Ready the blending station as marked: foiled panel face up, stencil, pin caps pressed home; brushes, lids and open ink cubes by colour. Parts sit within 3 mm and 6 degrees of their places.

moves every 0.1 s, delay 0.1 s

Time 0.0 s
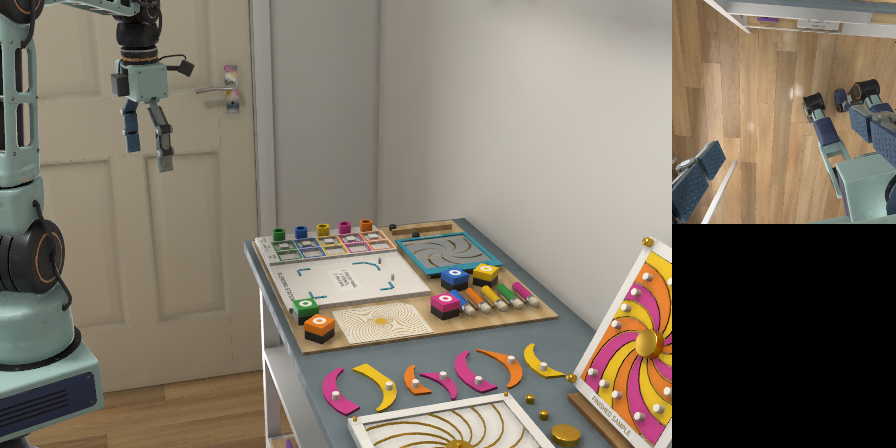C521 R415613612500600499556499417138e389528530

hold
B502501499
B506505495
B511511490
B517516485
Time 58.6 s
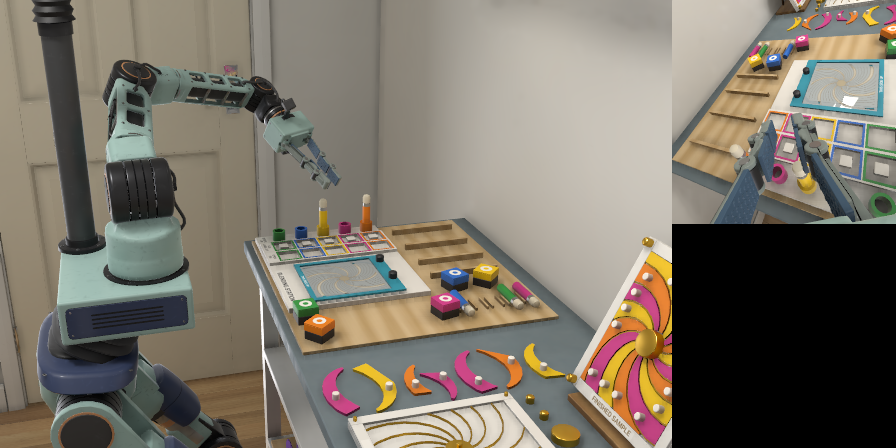C521 R502647683556559442425505434021e397586668

R549509455520505511500
R550508454520505511500e543458483
R549508455520505510500
R548509456520505510500
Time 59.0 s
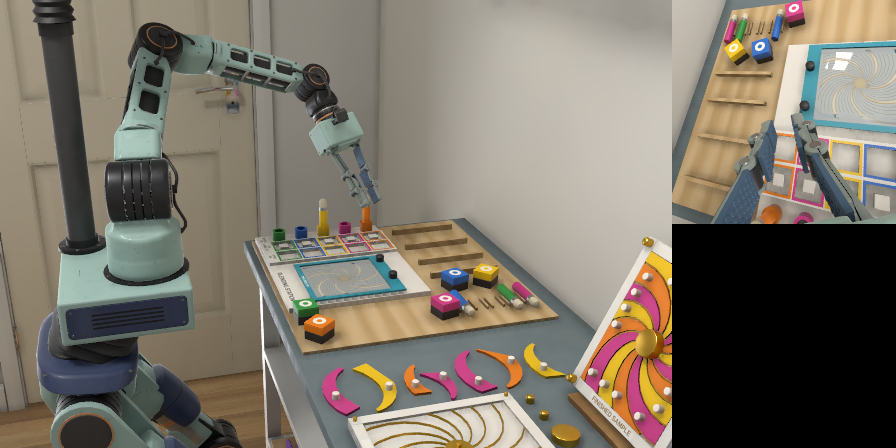C521 R523651663540582460419511443021e416568660

R548507456520504510500
R550507455520505511500
R550507455520505511500
R549507456520505510500
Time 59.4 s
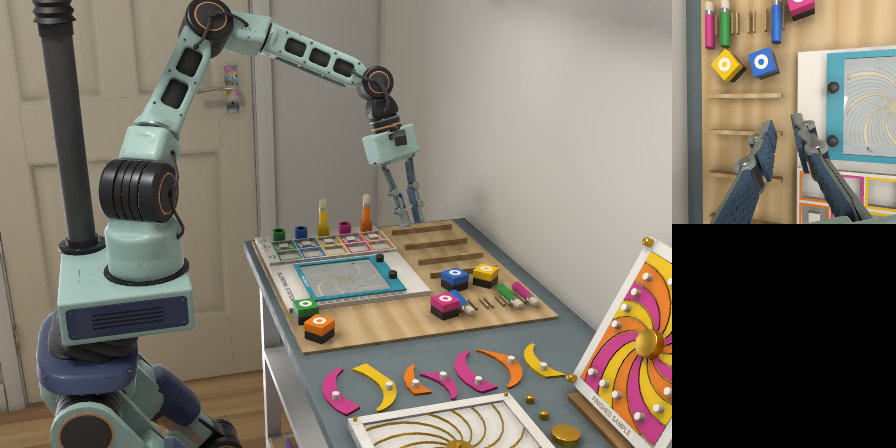C521 R544655643522596484413513453021e446557644

R548506456520505510500e568504456
R550507454520505510500e570515453
R550508454520505510500e570526448
R548508456520505510500e567536443
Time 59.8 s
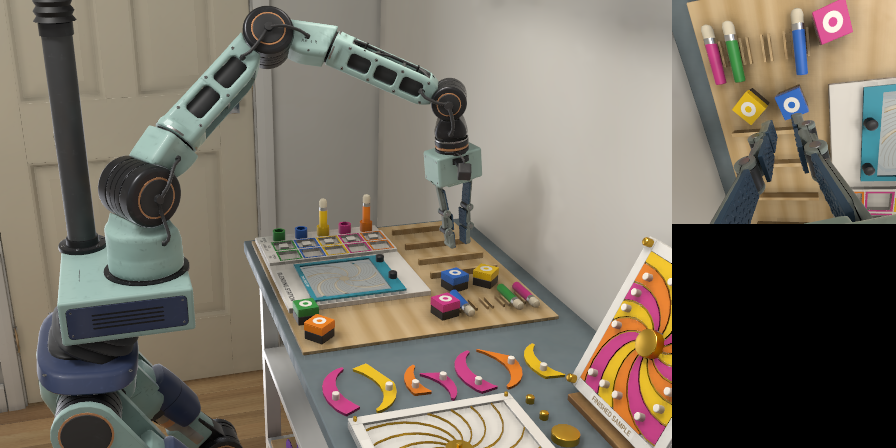C521 R565658623507599513407511464021e476563624

R547508457520505510500e562548437
R539510464516504508500
R530512472513503506500
R522513480510503504500
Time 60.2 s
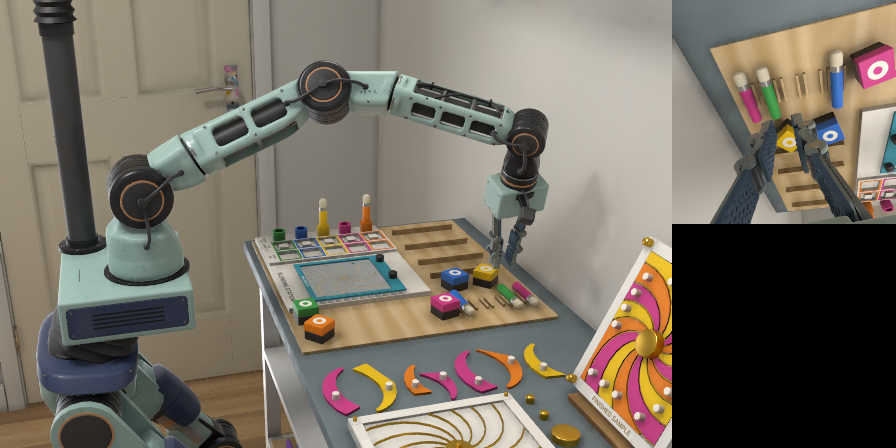C521 R581661609497594534404507472021e495579603

R514520486506502503500
R506524495503501501500
R502517500
hold
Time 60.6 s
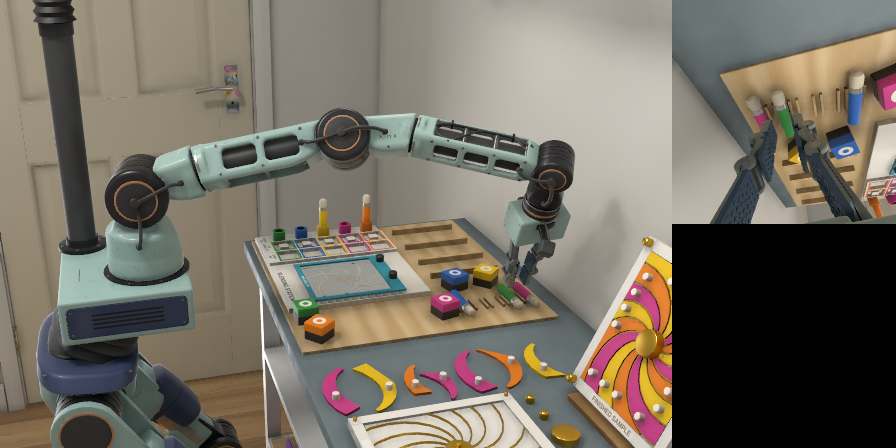C521 R586669604495590542403506475021e503596589

R500500500500500500500
hold
hold
R501508500
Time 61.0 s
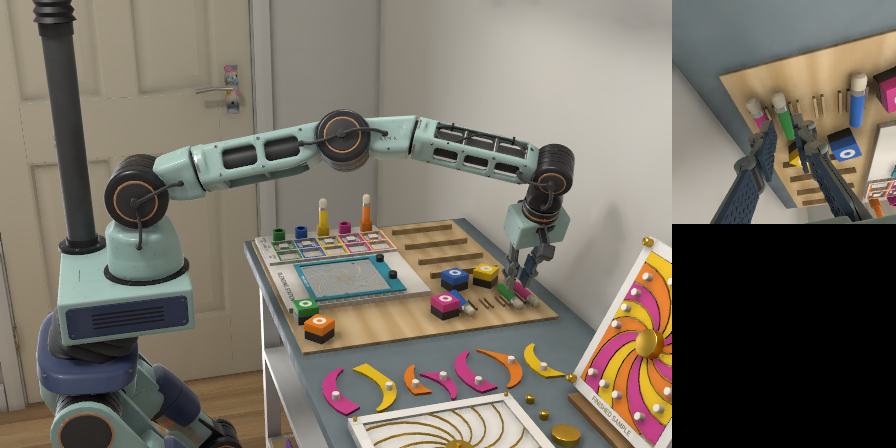C521 R586669604495590542403506475021e503597589

R501516500
R501520500
R501516500500501500500
R501511500
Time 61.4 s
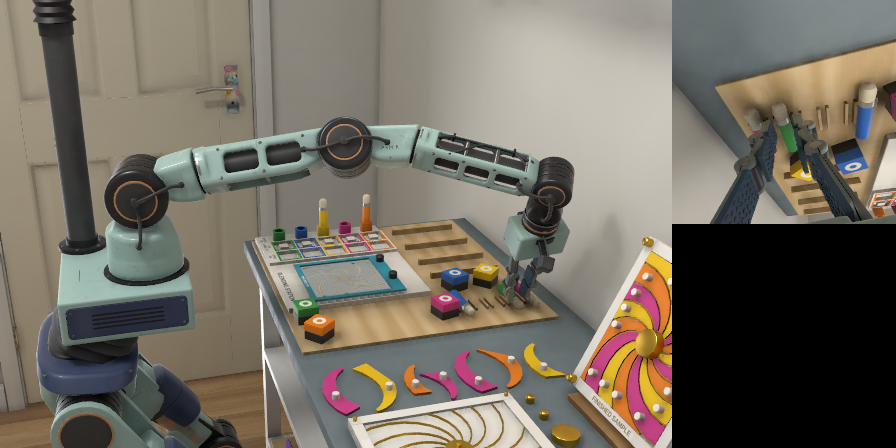C521 R587676604495590542403506475021e504600589

R500508500
R500505500
hold
hold
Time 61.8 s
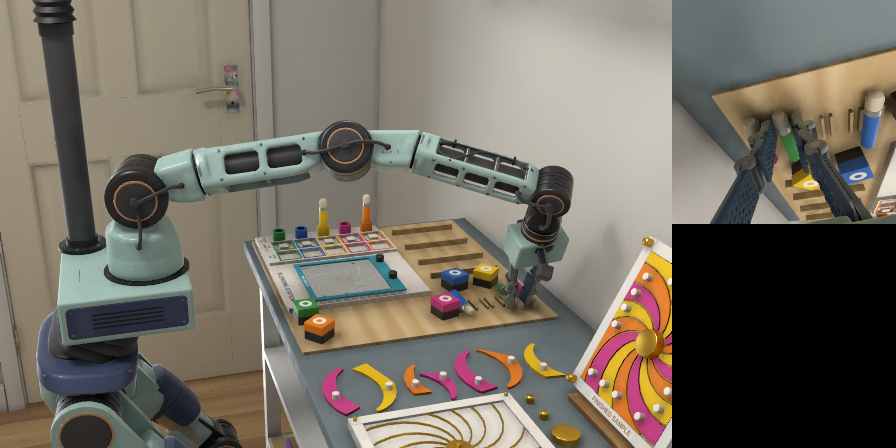C521 R587679604495590542403506475021e504601589

R501500501500500500492
hold
hold
hold
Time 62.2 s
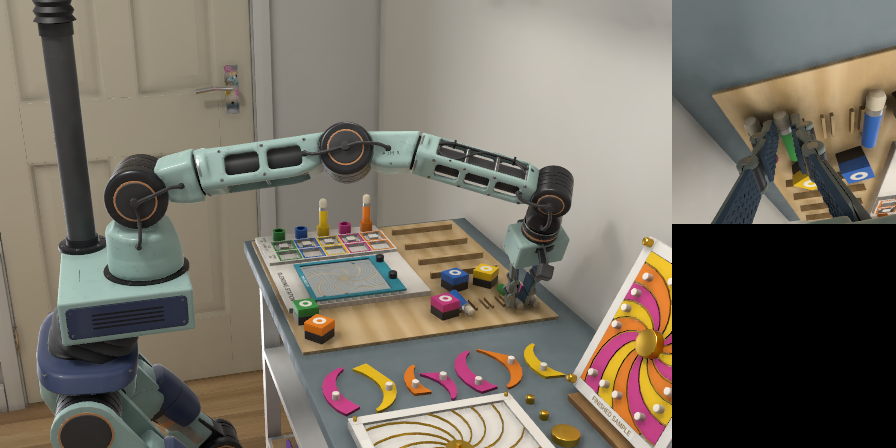C521 R587679604495590542403506475017e505602588

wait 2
R500488500
R498474501499500500500
R490462506496499498500
R480459513494498497500
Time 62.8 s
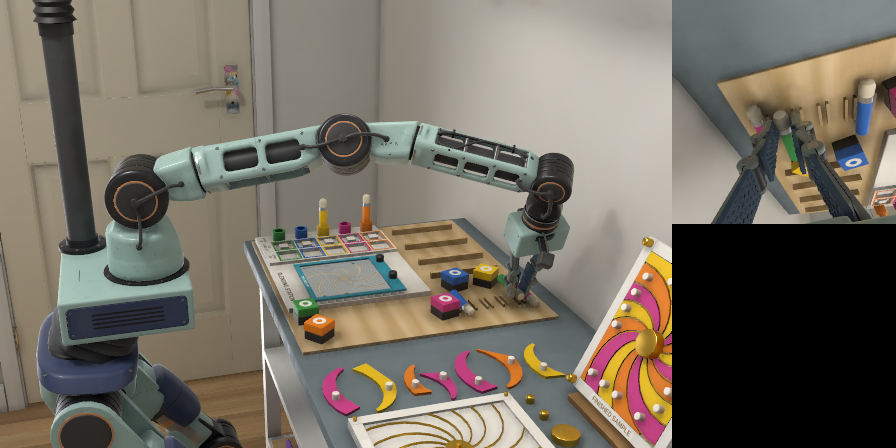C521 R585669605496591541403507475017e502592592

R471466520491497495500e469440548
R465483523488497494500e460446554
R459492528485496494500e452450553
R452495531483496493500e444456551
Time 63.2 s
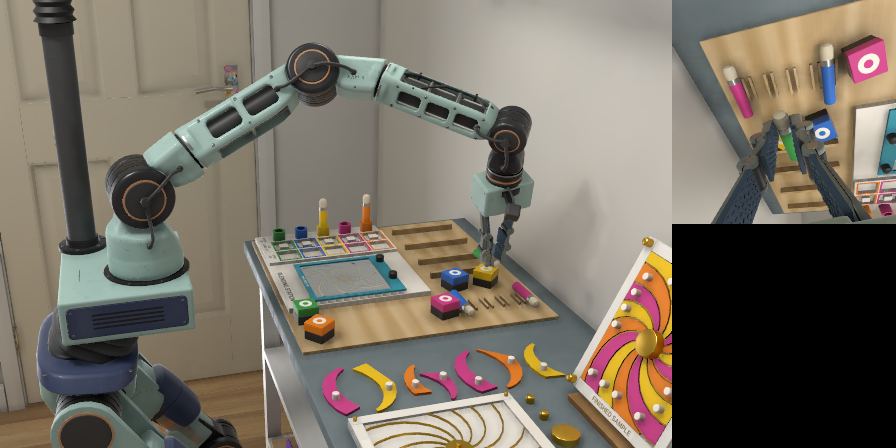C521 R573660614502596528405511470017e490572608

R447495534482495492500e435460550
R444495537482495491500e431468546
R445495536482495491500
R446496536482496491500
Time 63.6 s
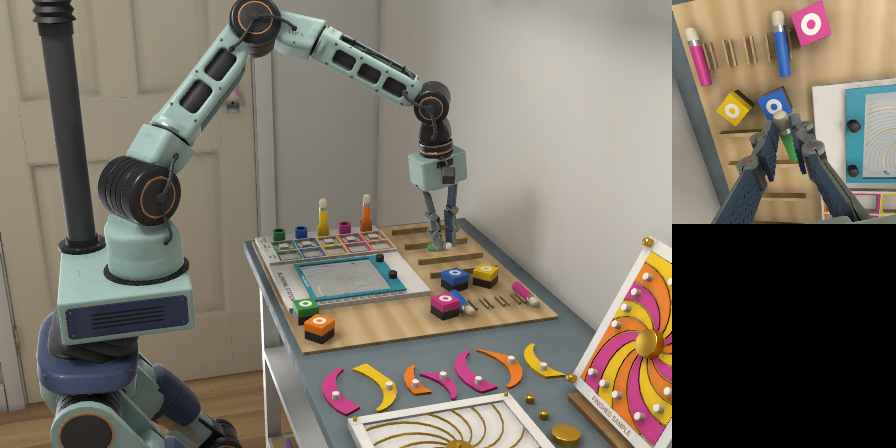C521 R547658631516599500410515459017e455552633

R449495535482496492500
R449496536482496492500
R448496536482496491500
R446495537481496491500e426525534
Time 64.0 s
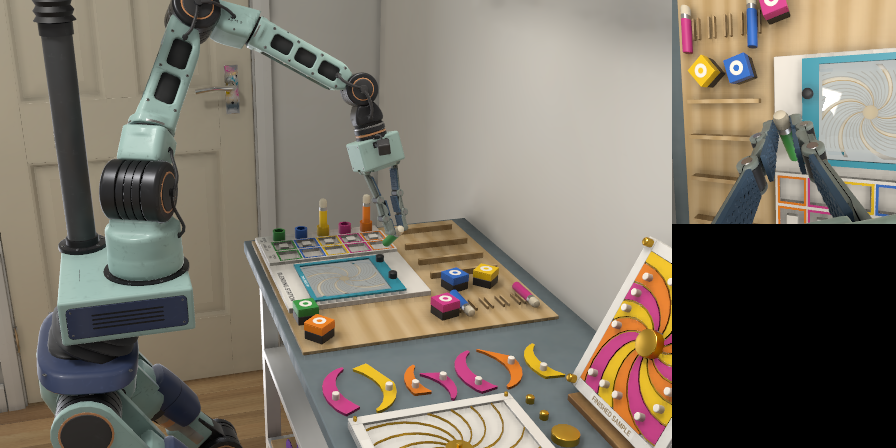C521 R527656644528594479414514451017e433551644

R447494537482496491500e429533530
R448495537482496491500e433537523
R446495537482496490500e439540517
R446495537482495490500
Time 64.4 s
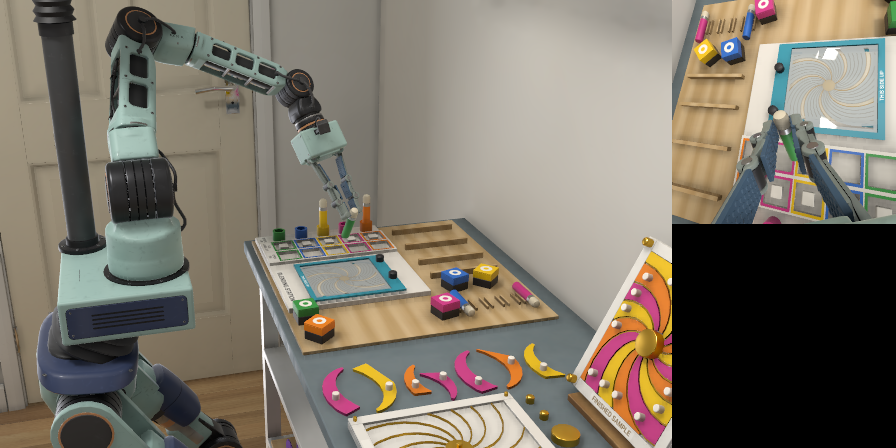C521 R501652662545577455421511440017e395568658

R447495536482495491500
R446496537482496491500
R446497537482496491500e473539506
R451500533483497492500e486530506
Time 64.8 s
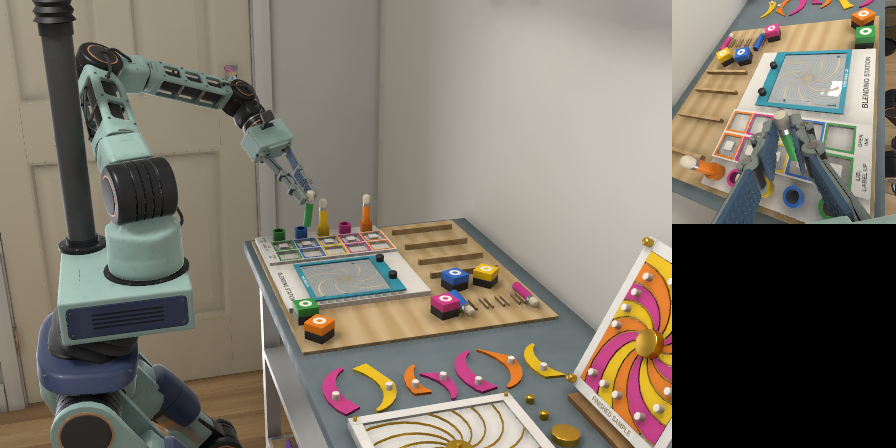C521 R478650679558555441427505432017e377585660

R459504528486497493500e497521507
R473514519491498496500e503517508
R488522509496500499500
R498517502
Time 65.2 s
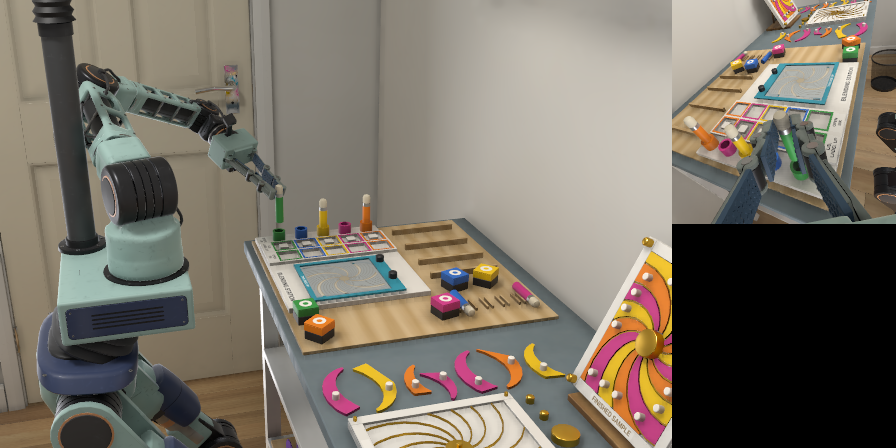C521 R465655687564541435429500430017e377593663

hold
R500501500
R500500501500500500500
hold
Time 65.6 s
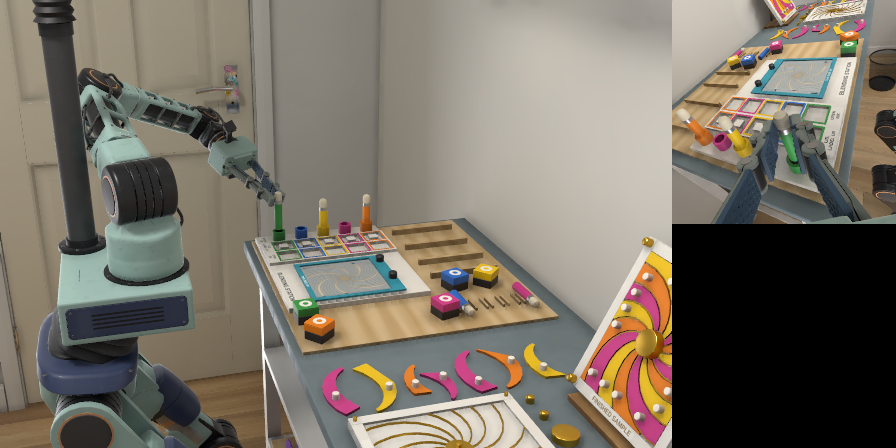C521 R465656687563542435429500430017e377594663

R501500500
R501502500
R500505500
R500506500500500499500
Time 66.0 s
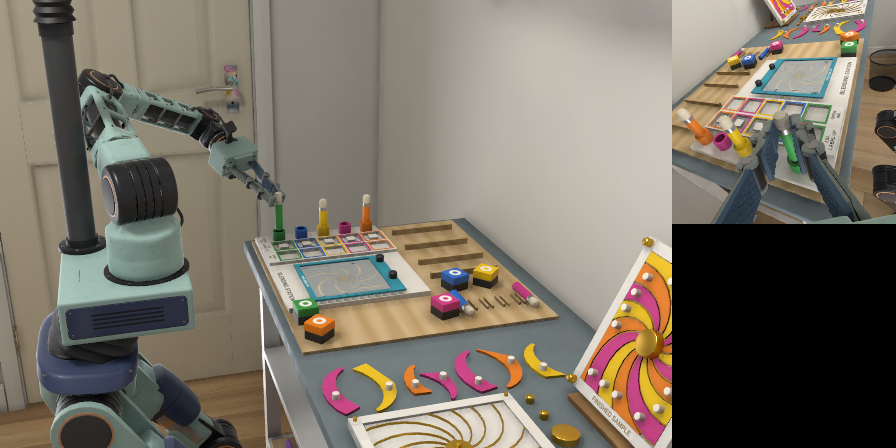C521 R465657688564542435429500430017e377595664

R500505500
R500503500
hold
hold
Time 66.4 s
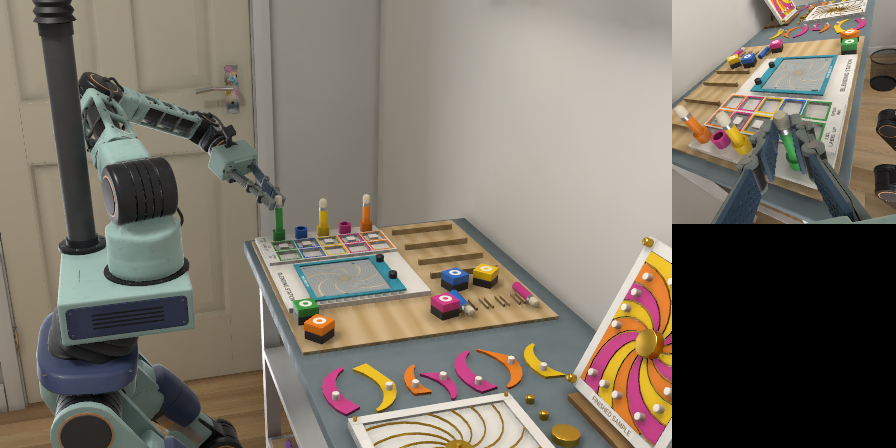C521 R465659687564541435429500430017e377596664

hold
R500504500
R500509500
R500511500
R500509500
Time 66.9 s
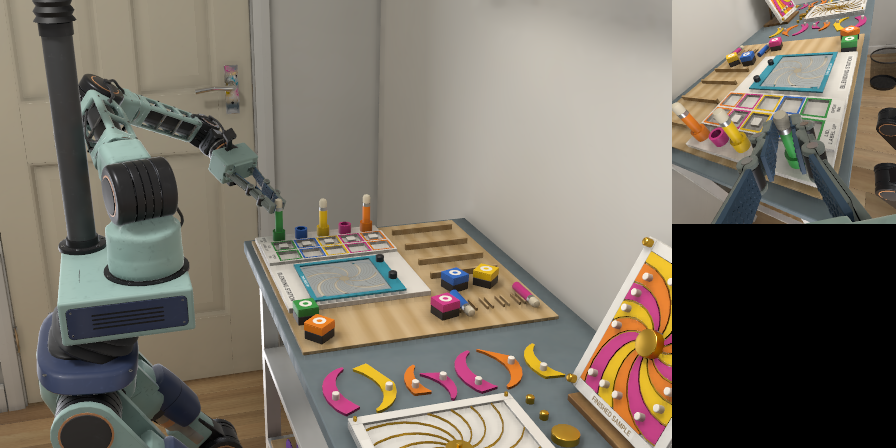C521 R465661687564541435429500430017e377597664

R500505500
R500502500500500501510
R500500500501500501507
hold
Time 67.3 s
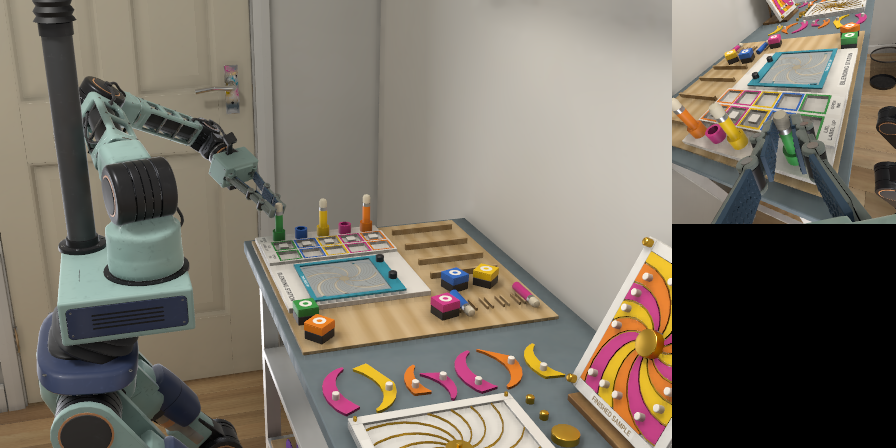C521 R465663687564542435429500430024e378598665

R500500500500500500500
R500500500
hold
hold
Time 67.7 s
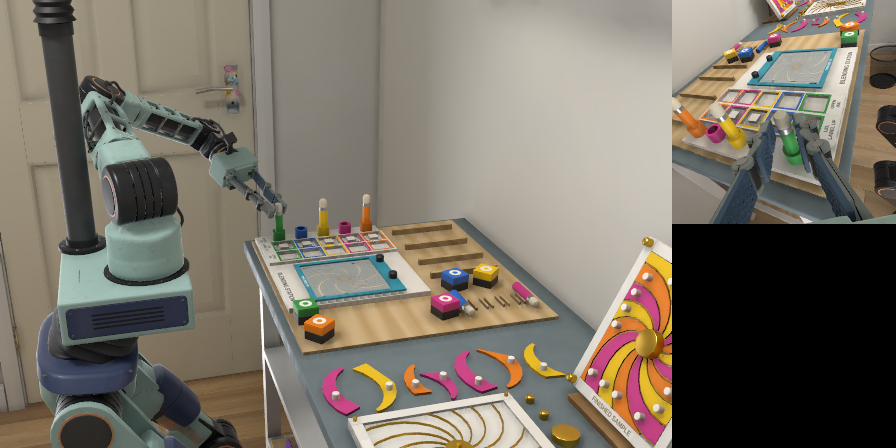C521 R465663687564542435429500430024e377598665

hold
hold
hold
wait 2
R496489503
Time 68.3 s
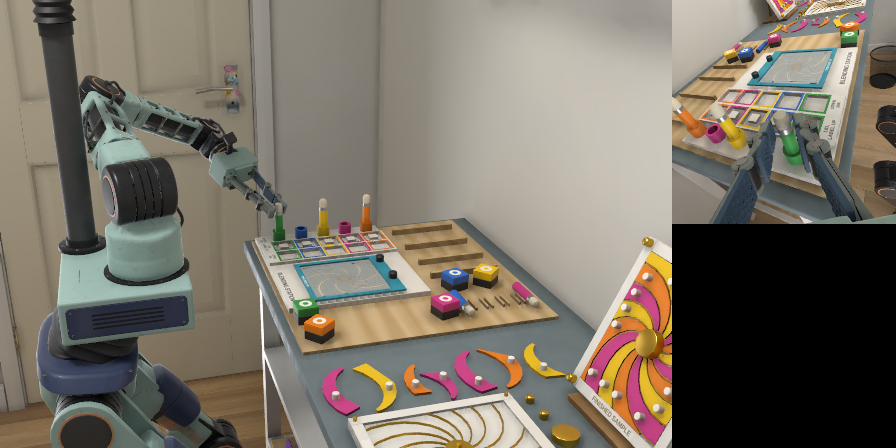C521 R465663687564542435429500430024e377598665

R495476506
R502461501502500501500
R514455492505501502500
R532471479510502505500
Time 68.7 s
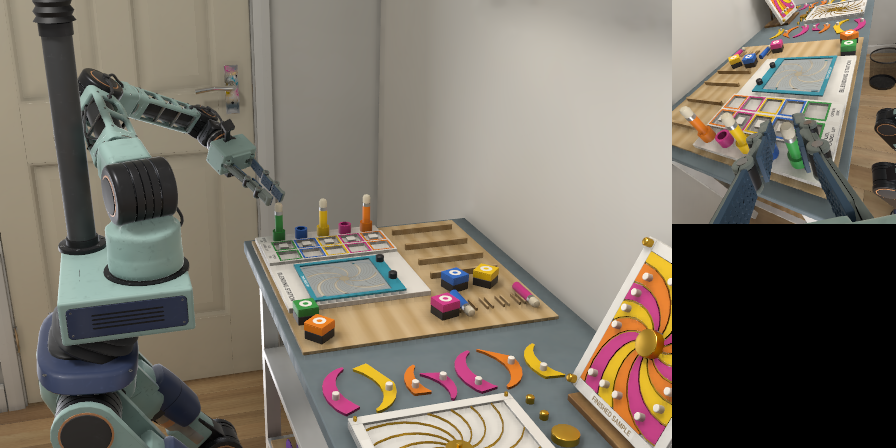C521 R466651688563544436429501430024e378587661

R547494470515502507497
R554505465517503507500
R554507465517503507500
R553507467517502507500
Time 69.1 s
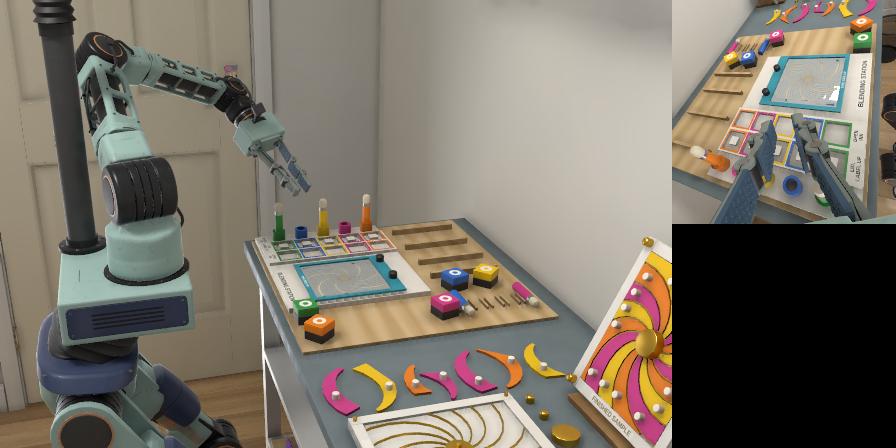C521 R485647675555563445425509434021e388570656

R554507465517502507500
R555507465517502508500
R554507467517502508500
R553506466517503507500
